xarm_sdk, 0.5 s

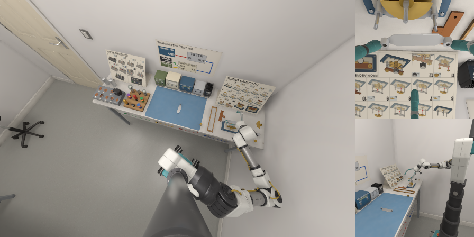R 629 -141 127, 61 28 -74, -2 94 34, 118, tips 0 -67 199, 60 37 199, -50 29 200. Base. Camera 22 25 1104, 29 23 -93, 61 -79 0
arm.set_servo_cartesian([629.4, -140.8, 127.0, 155.0, 35.5, 166.1])
arm.set_gripper_position(571)
arm.move_thumb(0.0, -66.6, 199.1)
arm.move_index(60.3, 36.9, 199.5)
arm.move_middle(-50.5, 29.1, 199.9)
base.move(0.0, 0.0, 0.0)

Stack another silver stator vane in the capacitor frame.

arm.set_servo_cartesian([632.0, -156.0, 116.7, 155.1, 35.5, 163.3])
arm.set_gripper_position(500)
arm.move_thumb(0.0, -61.1, 199.4)
arm.move_index(54.0, 29.1, 200.4)
base.move(0.0, -0.1, 0.0)
